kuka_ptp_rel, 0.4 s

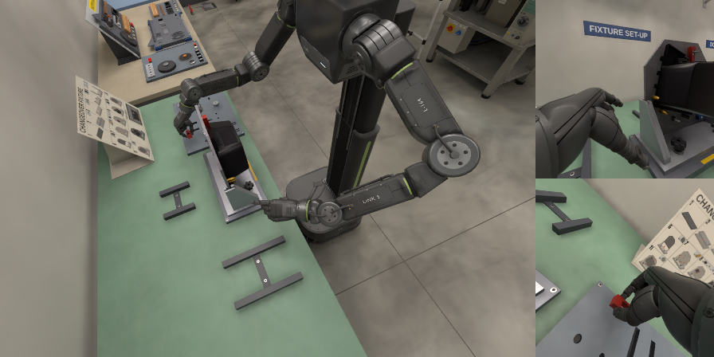R joints 31 14 -17 73 18 -66 9, 625 -197 951, -6 4 -100, 100 7 -5, 6, tips 13 26 104, 13 51 105, 5 37 53, -8 35 48, -18 35 43. L joints -21 68 -11 101 0 24 95, 445 312 1033, 30 -73 -62, -89 2 -45, 61, tips 13 11 103, 13 -89 104, 6 -37 63, -8 -34 55, -18 -33 50. Torso joints 892. Base. Camera 522 691 1701, -13 -56 -82, -92 38 -11

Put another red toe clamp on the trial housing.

R: PTP_REL {A1 -12.48, A2 5.22, A3 -4.25, A4 22.17, A5 -7.12, A6 0.62, A7 -1.28}
R: GRIP(0.0)
L: PTP_REL {A1 0.22, A2 -0.01, A3 -0.19, A4 -0.10, A5 -0.06, A6 0.01, A7 0.07}
